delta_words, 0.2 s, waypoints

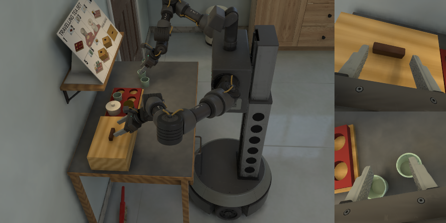R -231 1230 1716, -64 76 6, 9 0 100, 62. L -307 1169 1156, -82 57 8, 10 0 100, 72. Base. Camera 2083, -4 68 73, 100 6 0

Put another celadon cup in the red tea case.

R right 11 down 10 away 27 tipaway 0 L right 0 B500500500
